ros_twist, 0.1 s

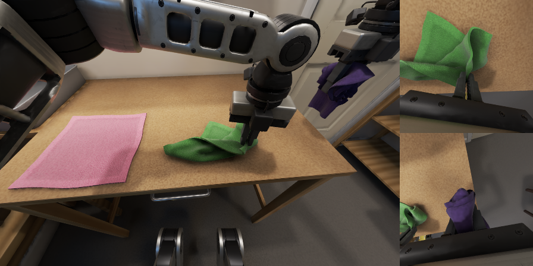R 446 -351 250, 0 -1 -100, 9 -100 1, 23. L 339 -119 163, 0 -1 -100, -18 -98 1, 6. Base. Head 0 47. Camera 120 0 424, 68 0 -73, 0 -100 0

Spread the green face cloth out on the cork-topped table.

right_twist: {linear: {x: 0.000, y: 0.000, z: 0.000}, angular: {x: 0.00, y: 0.00, z: 0.00}}
right_gripper: {position: 0.020}
left_twist: {linear: {x: -0.036, y: -0.027, z: -0.084}, angular: {x: 0.03, y: -0.03, z: 0.41}}
left_gripper: {position: 0.032}
cmd_vel: {linear: {x: 0.000, y: 0.000}, angular: {z: 0.00}}
head: {pan: 0.00, tilt: 0.00}
